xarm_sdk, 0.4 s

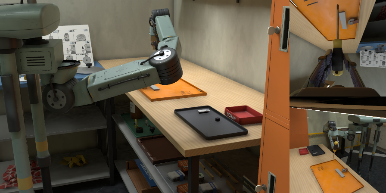R 614 473 231, 6 81 -59, -100 5 -4, 32. Base. Camera 407 -1175 482, 8 95 -29, 100 -9 -2
arm.set_servo_cartesian([613.6, 473.2, 230.5, -176.1, 53.8, -89.7])
arm.set_gripper_position(227)
base.move(0.0, 0.0, 0.0)

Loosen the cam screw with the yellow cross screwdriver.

arm.set_servo_cartesian([588.9, 546.3, 223.6, -179.8, 71.1, -95.8])
arm.set_gripper_position(10)
